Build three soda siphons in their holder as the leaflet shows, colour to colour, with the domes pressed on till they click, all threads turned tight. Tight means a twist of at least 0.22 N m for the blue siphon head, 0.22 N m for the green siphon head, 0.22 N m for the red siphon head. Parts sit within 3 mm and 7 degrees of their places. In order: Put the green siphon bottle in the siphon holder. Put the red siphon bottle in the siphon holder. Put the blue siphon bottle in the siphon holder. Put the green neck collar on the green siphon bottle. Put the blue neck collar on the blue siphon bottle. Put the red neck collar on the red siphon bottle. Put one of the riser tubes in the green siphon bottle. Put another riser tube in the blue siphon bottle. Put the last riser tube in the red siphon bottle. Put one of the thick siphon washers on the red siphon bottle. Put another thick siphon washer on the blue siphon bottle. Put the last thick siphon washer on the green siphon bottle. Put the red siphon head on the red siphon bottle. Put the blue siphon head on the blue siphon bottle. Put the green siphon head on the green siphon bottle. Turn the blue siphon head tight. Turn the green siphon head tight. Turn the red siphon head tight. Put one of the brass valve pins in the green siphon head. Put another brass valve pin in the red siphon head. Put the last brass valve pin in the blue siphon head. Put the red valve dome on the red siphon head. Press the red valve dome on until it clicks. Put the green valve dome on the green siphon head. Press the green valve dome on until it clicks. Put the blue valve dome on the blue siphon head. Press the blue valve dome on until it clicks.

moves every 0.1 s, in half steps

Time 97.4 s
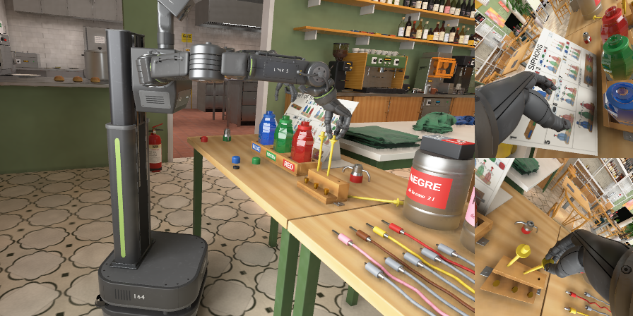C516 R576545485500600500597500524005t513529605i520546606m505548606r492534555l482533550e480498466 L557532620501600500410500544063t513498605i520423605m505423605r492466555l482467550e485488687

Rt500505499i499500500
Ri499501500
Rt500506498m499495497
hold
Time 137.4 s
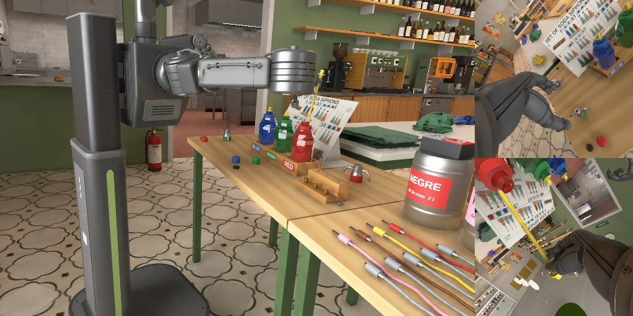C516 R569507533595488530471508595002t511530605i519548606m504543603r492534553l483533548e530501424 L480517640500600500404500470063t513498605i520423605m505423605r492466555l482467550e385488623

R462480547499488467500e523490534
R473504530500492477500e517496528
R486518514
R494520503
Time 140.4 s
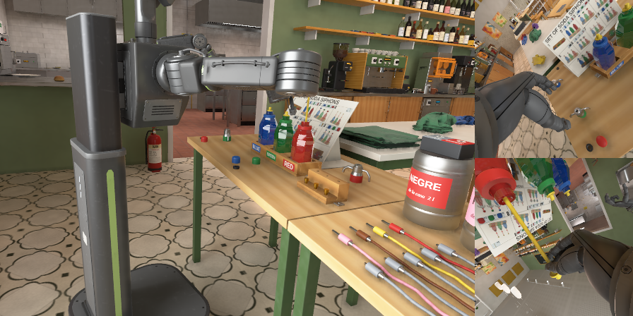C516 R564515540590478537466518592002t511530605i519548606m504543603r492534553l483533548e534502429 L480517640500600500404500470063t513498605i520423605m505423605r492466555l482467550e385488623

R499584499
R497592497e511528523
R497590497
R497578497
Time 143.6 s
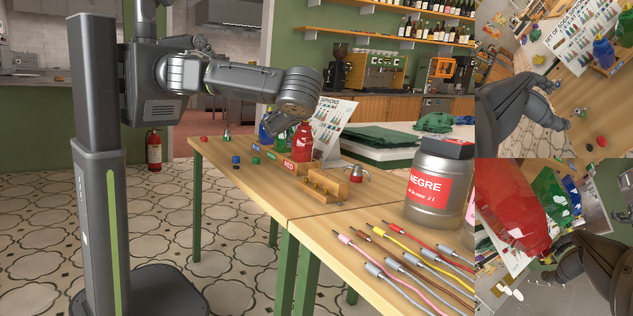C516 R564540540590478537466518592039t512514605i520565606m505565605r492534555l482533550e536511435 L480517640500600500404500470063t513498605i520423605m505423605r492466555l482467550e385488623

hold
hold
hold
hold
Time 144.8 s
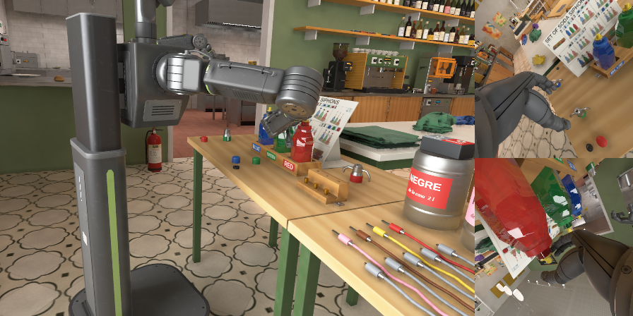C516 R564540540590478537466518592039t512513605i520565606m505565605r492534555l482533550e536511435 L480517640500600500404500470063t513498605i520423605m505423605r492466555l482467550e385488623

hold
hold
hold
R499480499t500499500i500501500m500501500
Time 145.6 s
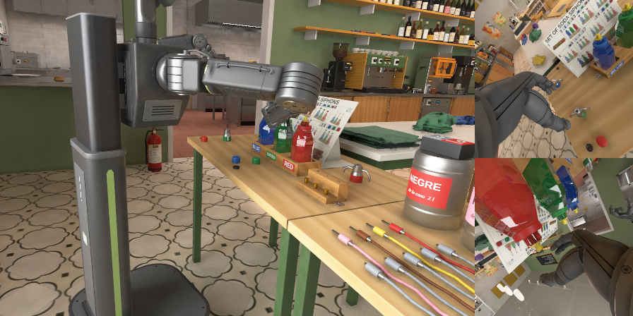C516 R564531540591480537466518592049t512508605i520570606m505570605r492534555l482533550e535508432 L480517640500600500404500470063t513498605i520423605m505423605r492466555l482467550e385488623

R460474497489500528500
R452506497484500535500
R449524497483500540500
R449534497484500541500
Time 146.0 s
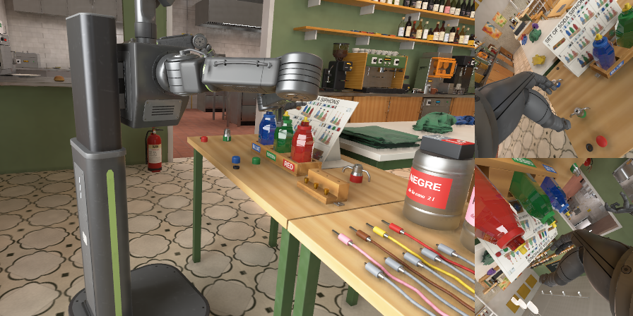C516 R556530540592502538462519591050t512508605i520571606m505571605r492534555l482533550e535503431 L480517640500600500404500470063t513498605i520423605m505423605r492466555l482467550e385488622

R449536497484500541500
R448536499482500541500
R448536499482500541500
R449536497482500541500
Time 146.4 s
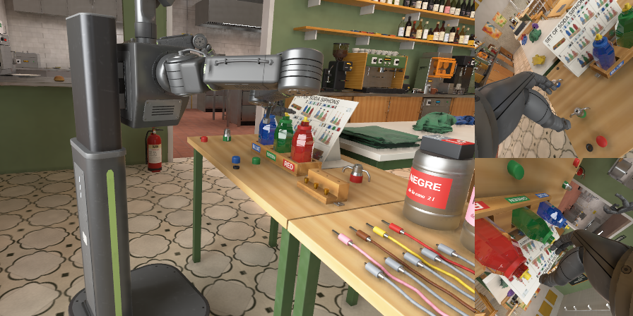C516 R547538539589529536458518589050t512508605i520571606m505571605r492534555l482533550e536500433 L480517640500600500404500470063t513498605i520423605m505423605r492466555l482467550e385488622

R449536497484500541500
R449534497484500541500e507480524
R451536499484500541500e508476525
R451536499482500541500e510478524
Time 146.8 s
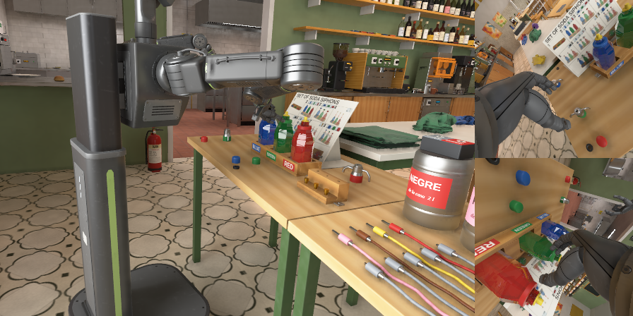C516 R538545539578553532453516587050t512508605i520571606m505571605r492534555l482533550e537497437 L480517640500600500404500470063t513498605i520423605m505423605r492466555l482467550e385488622

R451536499482500541500e510484524
R451536499482500541500e508488528
R451536499484500541500e508486525
R452538500484500541500
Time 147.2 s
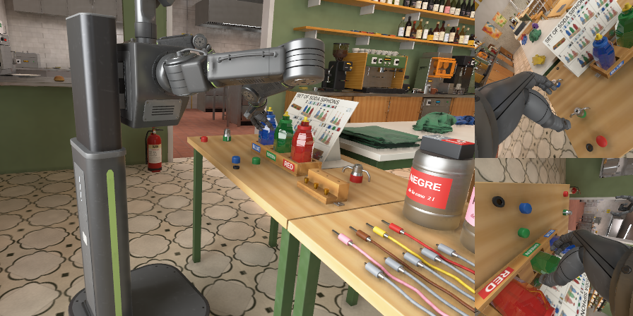C516 R529553539562574525450513586050t512508605i520571606m505571605r492534555l482533550e538495442 L480517640500600500404500470063t513498605i520423605m505423605r492466555l482467550e385488622

R453538499484500541500
R453538499484500541500
R452538497484498541500
R451540499482498541500
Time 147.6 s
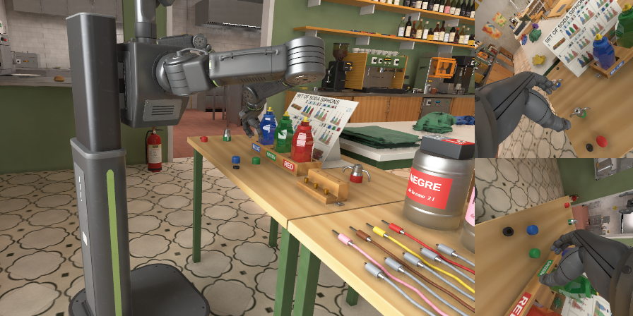C516 R519560539541590517447508584050t512508605i520571606m505571605r492534555l482533550e540494447 L480517640500600500404500470063t513498605i520423605m505423605r492466555l482467550e385488622

R452540500482498541500
R453540499483500540500
R453540499484500541500
R456548499484500538500e510536530
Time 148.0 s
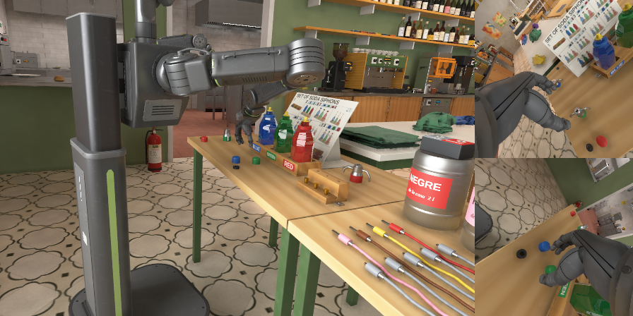C516 R510568538517598507445504583050t512508605i520571606m505571605r492534555l482533550e541495453 L480517640500600500404500470063t513498605i520423605m505423605r492466555l482467550e385488622

R460554500487500535500e510544527
R472554497490500524500
R483546497496500513500
R492530497499500504500
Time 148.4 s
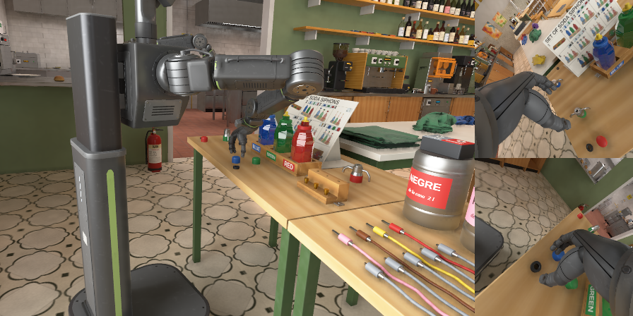C516 R504578538501600500445501583050t512508605i520571606m505571605r492534555l482533550e543502457 L480517640500600500404500470063t513498605i520423605m505423605r492466555l482467550e385488622

hold
hold
hold
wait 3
R500510497t500505500i500496500m500495500
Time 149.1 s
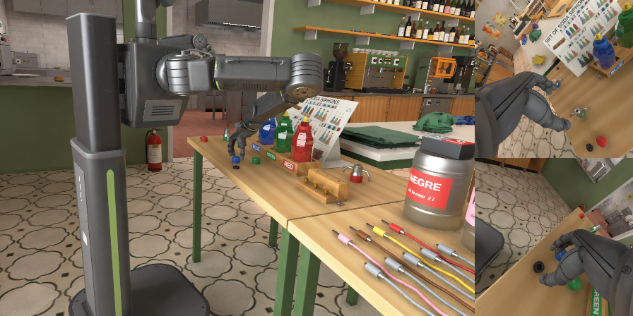C516 R504579538500600500445500583050t512508605i520571606m505571605r492534555l482533550e543503458 L480517640500600500404500470063t513498605i520423605m505423605r492466555l482467550e385488622

R500522497
R499538499t500505500i500496500m500495500
R499544499t500504500i500495500m500495500
R499542499t500504500i500495500m500495500
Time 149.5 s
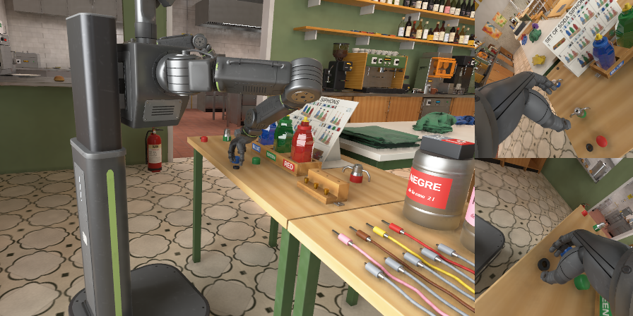C516 R504586538500600500445500583038t512514605i520565606m505564605r492534555l482533550e543506459 L480517640500600500404500470063t513498605i520423605m505423605r492466555l482467550e385488622

R499532499t500504500i500494500m500495500
R499520499t500504500i500494500m500495500
Rt500505500i500494500m500495500
Rt500505500i500494500m500495500
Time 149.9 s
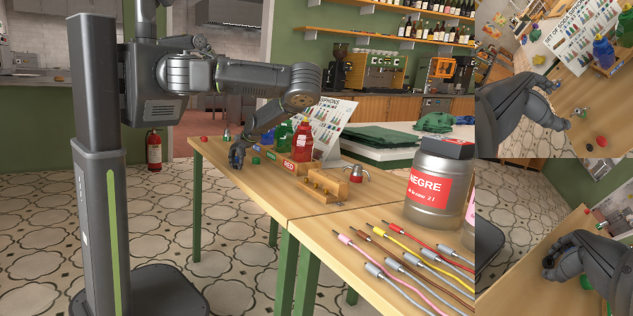C516 R504589538500600500445500583027t512519605i520558606m505558605r492534555l482533550e543509461 L480517640500600500404500470063t513498605i520423605m505423605r492466555l482467550e385488622

Rt500505500i500493500m500495500
Rt500506500i500493500m500495500
R500500497t500506500i500493500m500495500
Rt500501500i500497499m500494500
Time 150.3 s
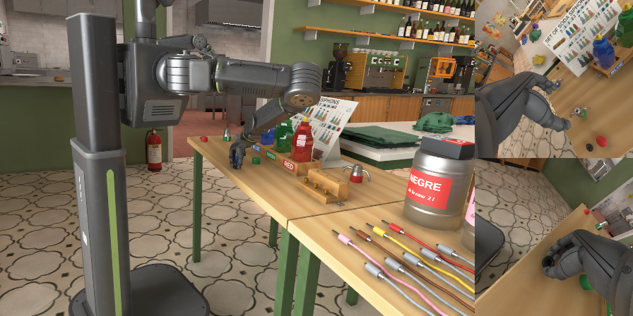C516 R504589538500600500445500583019t512522605i521553607m505553606r492534555l482533550e543508460 L480517640500600500404500470063t513498605i520423605m505423605r492466555l482467550e385488622

Rt501506498i499495498m500498499
Rt501511497i499494498m500497498r499500498l500500499
R499498499t502516495i499493498m500496497l500500498
R499482499r500500497
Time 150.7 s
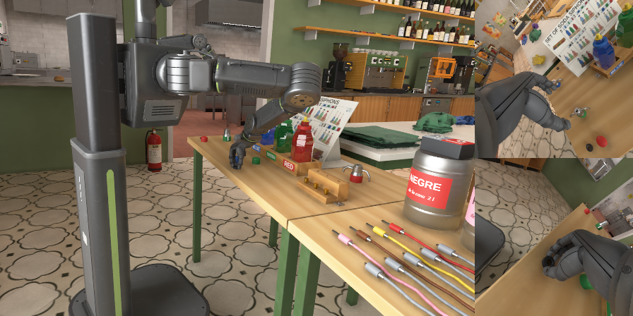C516 R504589538500600500445500583017t512523604i521553606m505552605r491534554l482533548e543508460 L480517640500600500404500470063t513498605i520423605m505423605r492466555l482467550e385488622

R504464499i498492498l501500498
R518438499500502500500t501513497i498491497r500500498l501500498e497460480
R535422499e496454470
R558414501500504500500r500500498l500500498
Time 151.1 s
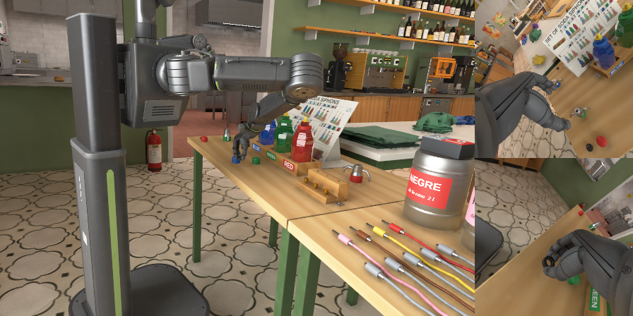C516 R508578538500600500446500584017t512523605i520552606m505552605r492534552l483533546e543503457 L480517640500600500404500470063t513498605i520423605m505423605r492466555l482467550e385488622

R578414501500506500500
R589416501501508501500t502514496r500500498l500500498
R593418500501508501500
R595418501500508500500t503514496r500501498l500501499
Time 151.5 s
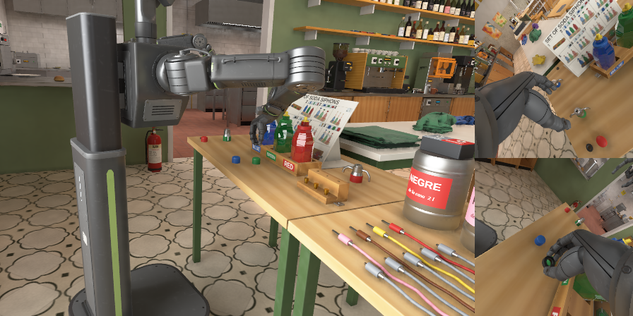C516 R524563539500600500449499586017t512523605i520552606m505552605r492533549l482533544e541499449 L480517640500600500404500470063t513498605i520423605m505423605r492466555l482467550e385488622

R593418503500508500500
R593418503500508500500e497478500
R595418501500508500500e499476507
R595418501499508499500r499501499l500501499e500476514
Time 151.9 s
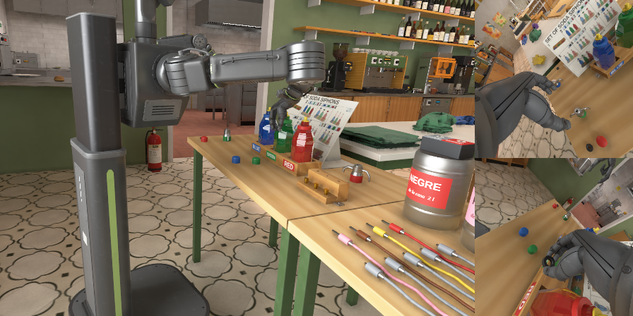C516 R542549539499600500454499589017t513523605i521553606m505552605r492534548l482534544e540495447 L480517640500600500404500470063t513498605i520423605m505423605r492466555l482467550e385488622

R593418500499508499500e501478521
R592418501499508499500e503478528
R592420501501508499500e503478531
R581440501500506500500
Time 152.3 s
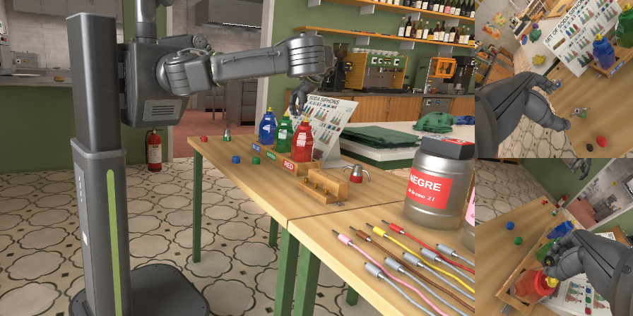C516 R558534540499600500458499591017t513523605i521553606m505552605r491535548l482535543e541491451 L480517640500600500404500470063t513498605i520423605m505423605r492466555l482467550e385488622

R565464500499506499500
R542494500499504499500
R521514499
R507518499
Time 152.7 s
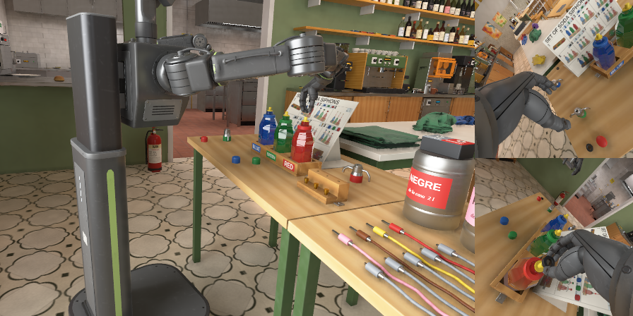C516 R566533540499600500460500592017t513523605i521553606m505552605r491535548l482535543e541491455 L480517640500600500404500470063t513498605i520423605m505423605r492466555l482467550e385488622

hold
hold
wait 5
R496502501501500501500
R496506501
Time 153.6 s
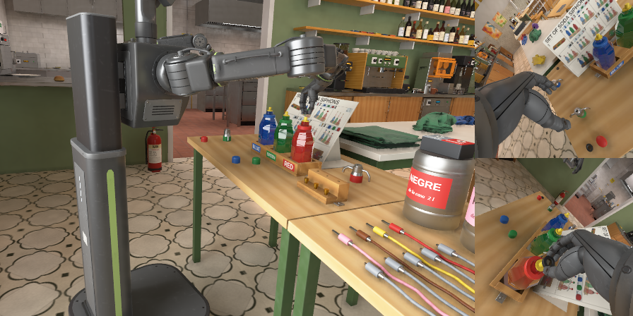C516 R566534540499600500460500592017t513523605i521553606m505552605r491535548l482535543e541492455 L480517640500600500404500470063t513498605i520423605m505423605r492466555l482467550e385488622

R496510501
R497510497
R497512497
R499512499
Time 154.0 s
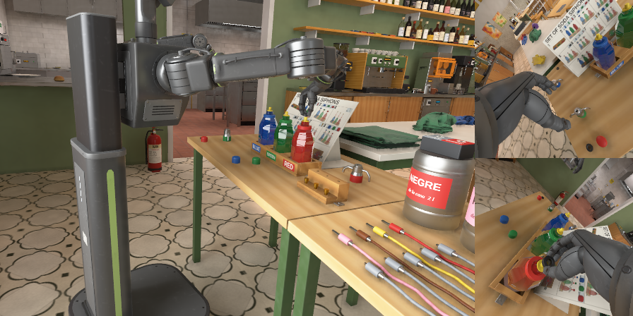C516 R565536540499600500460499592017t513523605i521553606m505552605r491535548l482535543e542493455 L480517640500600500404500470063t513498605i520423605m505423605r492466555l482467550e385488622

R499512499
R499510499
R499510499
R499510499
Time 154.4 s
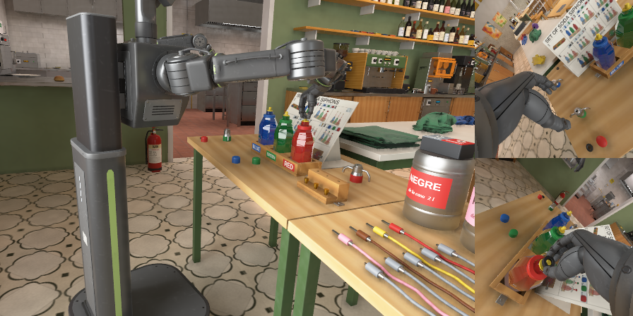C516 R565539540499600500460499592017t513523605i521553606m505552605r491535548l482535543e542494455 L480517640500600500404500470063t513498605i520423605m505423605r492466555l482467550e385488622

R499512499
hold
hold
hold
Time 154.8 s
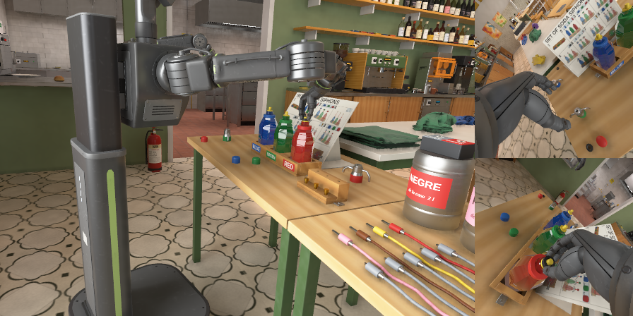C516 R566540541499600500460499592017t513523605i521553606m505552605r491535548l482535543e542494455 L480517640500600500404500470063t513498605i520423605m505423605r492466555l482467550e385488622

R497500497
hold
R499500499
hold
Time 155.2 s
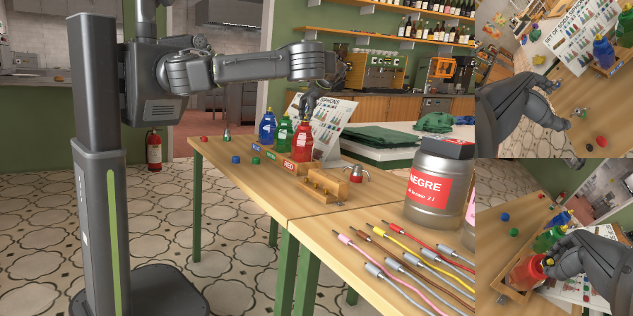C516 R565541540499600500460499592017t513523605i521553606m505552605r491535548l482535543e542495455 L480517640500600500404500470063t513498605i520423605m505423605r492466555l482467550e385488622

Rt502510498i499493498m500497499r500501499 L497502500t499498500i500503500m500503500
R499498499t501503499i500498499m500499499r500501500 L492514503t499496500i500505500m500505500
Rt500499500i500501500m500501500r500499500 L486530508i500505500
R499496499t500499500i500501500m500501500r500499500 L475556517500502500500t500496500i500504500m500504500
